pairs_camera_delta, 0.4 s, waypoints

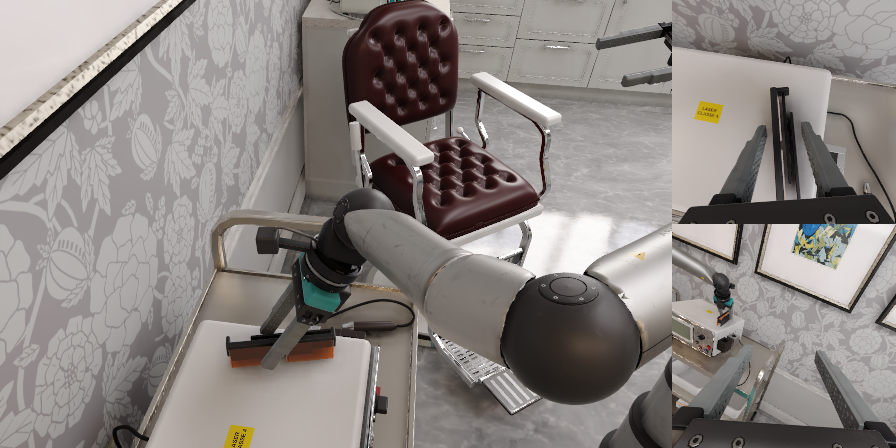R 432 -251 843, -98 19 1, -15 -80 58, 80. L -86 156 718, -51 71 49, -13 -63 77, 44. Camera 1609, 2 -78 -63

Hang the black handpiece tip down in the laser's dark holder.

R: position x=+0 y=+0 z=+0 | L: position x=+21 y=-49 z=-36 rotation rx=+0.0 ry=-0.1 rz=+0.0 grip=+3
